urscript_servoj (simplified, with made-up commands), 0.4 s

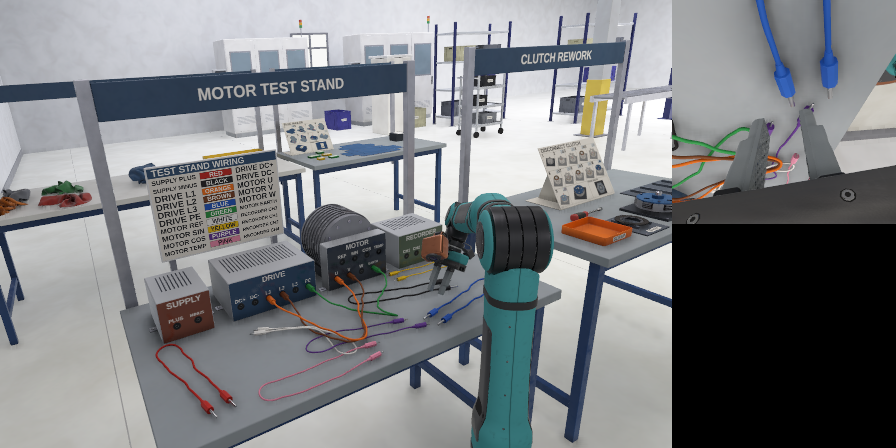R joints 36 -3 113 21 93 -141, 485 -208 79, -9 50 -86, -98 -21 -2, 27. Base. Camera -437 643 735, 82 -46 -33, -51 -86 -5
servoj([0.6232, -0.0528, 1.9678, 0.3633, 1.6245, -2.4692])
rq_move(191)
set_base([0.000, 0.000, 0.0000])

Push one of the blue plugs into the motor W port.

servoj([0.6216, -0.0473, 1.9652, 0.3401, 1.6288, -2.4789])
set_base([0.000, 0.000, -0.0001])
